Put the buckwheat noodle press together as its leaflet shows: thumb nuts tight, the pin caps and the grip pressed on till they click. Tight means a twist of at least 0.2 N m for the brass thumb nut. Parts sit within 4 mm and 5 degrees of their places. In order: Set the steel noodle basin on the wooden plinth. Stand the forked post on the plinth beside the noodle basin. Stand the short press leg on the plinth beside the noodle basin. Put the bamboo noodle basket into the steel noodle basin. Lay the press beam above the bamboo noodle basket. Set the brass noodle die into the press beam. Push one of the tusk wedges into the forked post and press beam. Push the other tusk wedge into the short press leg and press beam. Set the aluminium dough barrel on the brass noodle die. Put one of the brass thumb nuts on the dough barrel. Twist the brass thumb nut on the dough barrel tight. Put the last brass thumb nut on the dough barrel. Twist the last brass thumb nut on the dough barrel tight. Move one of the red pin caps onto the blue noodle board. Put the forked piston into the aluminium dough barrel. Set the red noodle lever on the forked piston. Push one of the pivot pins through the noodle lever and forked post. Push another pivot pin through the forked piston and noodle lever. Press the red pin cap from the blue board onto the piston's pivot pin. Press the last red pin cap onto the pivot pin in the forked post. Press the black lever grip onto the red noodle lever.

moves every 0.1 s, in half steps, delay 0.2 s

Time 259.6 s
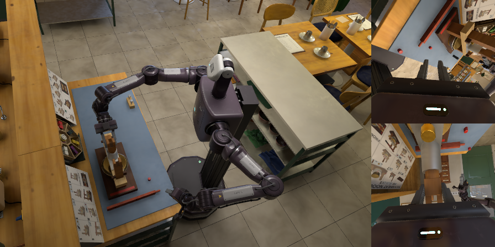C552 R443803433536550421591501541040e485757529 L523822384449569551431432524023e630753368

hold
R502498502500500500500
hold
hold
hold
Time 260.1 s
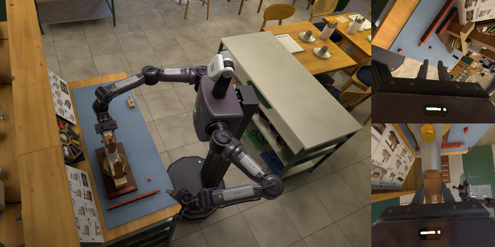C552 R443803433536550421591501541040e485757529 L523822384449569551431432523023e630753368

R502498504500500500512
hold
hold
hold
hold
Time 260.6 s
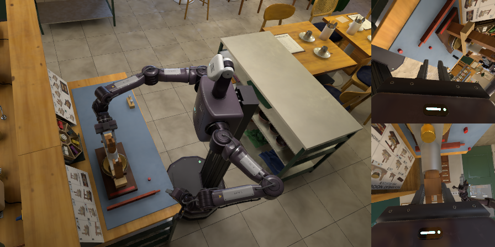C552 R443803433536550421591500541040e485757528 L523822384449569551431432523023e630753368

hold
R504498503
R498488516 L491498511501508496500
R490474535 L476500521503518492510
R482464549 L456504532504530483500
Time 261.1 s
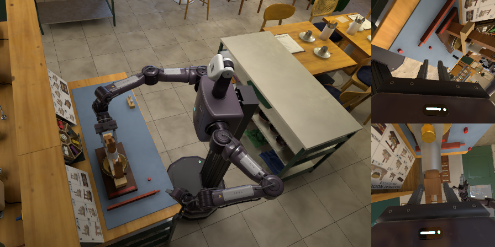C552 R443802434536550421591500542052e485756529 L523822384449570551431432524023e628753366

R481460555500500502500 L442508539501540476500
R489468562501502510500 L434514536495544472500
R505480570502502518500 L433518528489544473500
R522492584503502522500 L434518522483544474500
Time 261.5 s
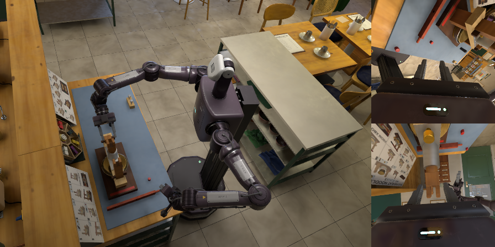C552 R439795444534551421591502541052e485752537 L512824390475574562430442541033e599753350

R538504594501502526500 L435516512477542475500e306498508
R548516599503502526500 L432512504471540477500e310478531
R556524596505502526500 L431512498463538480500e320458559
R558526594505500526500e567528603 L438516491460532485500e342442574
